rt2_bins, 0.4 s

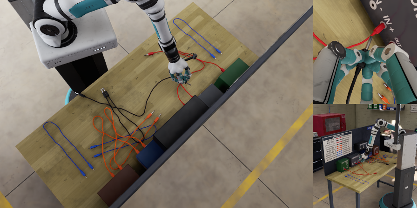R 334 507 122, 53 25 -81, 44 -90 2, 6, tips 0 -10 141, 8 -3 140, 5 8 141, -4 13 143, -12 -10 143. Base. Camera 759 124 1351, -27 15 -95, 37 93 4

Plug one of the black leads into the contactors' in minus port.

0 139 164 100 165 118 85 255 128 128 128 128 128 128 128 128 128 128 128 128 128 128 128 128 128 128
